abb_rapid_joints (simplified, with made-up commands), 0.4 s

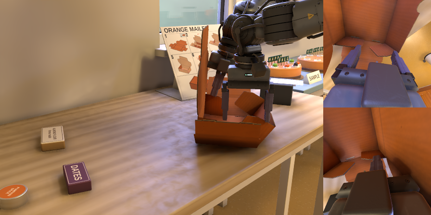R joints 11 22 -57 85 -18 -64 -10, 381 -88 862, 27 -2 -96, 96 -8 27, 0. L joints -12 9 -19 93 -24 -79 -50, 307 150 866, -2 0 -100, -100 5 2, 91. Torso joints 748. Base. Camera 404 945 1133, 14 -94 -30, -99 -14 0
T_ROB_R: MoveAbsJ [11.3,21.9,-56.7,85.2,-17.8,-64.1,-10.4], v10, fine, tool0;
T_ROB_R: g_MoveTo 0.0;
T_ROB_L: MoveAbsJ [-12.4,8.8,-18.5,93.3,-23.8,-78.9,-49.8], v10, fine, tool0;
T_ROB_L: g_MoveTo 90.5;
Set_torso [748.5];
Set_base [0.0,0.0,0.0];

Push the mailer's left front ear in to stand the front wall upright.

T_ROB_R: MoveAbsJ [10.9,21.8,-56.8,84.8,-18.0,-64.1,-10.4], v20, fine, tool0;
T_ROB_R: g_MoveTo 0.3;
T_ROB_L: MoveAbsJ [-6.5,7.9,-18.8,86.8,-23.6,-76.8,-50.3], v150, fine, tool0;
T_ROB_L: g_MoveTo 89.5;
Set_torso [747.0];
Set_base [0.1,0.1,0.0];
